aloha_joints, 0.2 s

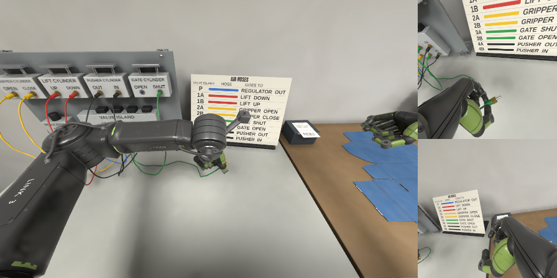R joints 125 101 -104 97 -56 63 -158, 413 -438 1088, 15 77 -62, 98 -18 1, 15, tips 17 25 106, 17 68 107, 6 43 74, -10 40 66, -21 39 59. L joints 89 15 -81 112 -112 99 -50, 409 -49 955, -12 -39 -91, -83 -46 30, 0, tips 18 -37 105, 19 -58 107, 6 -45 62, -10 -43 56, -22 -42 51. Torso joints 365. Base. Camera 106 -5 1343, 76 -1 -65, -2 -100 0
[1.547, 0.264, -1.416, 1.958, -1.962, 1.719, -0.870, 0.00, 0.018, -0.037, 0.105, 0.019, -0.058, 0.107, 0.006, -0.045, 0.062, -0.010, -0.043, 0.056, -0.022, -0.042, 0.051, 2.186, 1.771, -1.815, 1.692, -0.976, 1.108, -2.758, 0.16, 0.017, 0.025, 0.106, 0.017, 0.068, 0.107, 0.006, 0.043, 0.074, -0.010, 0.040, 0.066, -0.021, 0.039, 0.059, 0.365, 0.000, 0.000, 0.000]

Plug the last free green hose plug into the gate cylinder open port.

[1.654, 0.381, -1.442, 2.086, -1.728, 1.736, -0.734, 0.00, 0.021, -0.058, 0.091, 0.023, -0.038, 0.092, 0.006, -0.045, 0.062, -0.011, -0.043, 0.056, -0.022, -0.042, 0.051, 2.185, 1.772, -1.816, 1.692, -0.976, 1.107, -2.759, 0.16, 0.017, 0.026, 0.106, 0.017, 0.068, 0.107, 0.007, 0.043, 0.075, -0.010, 0.040, 0.066, -0.021, 0.039, 0.059, 0.366, 0.000, 0.000, -0.001]
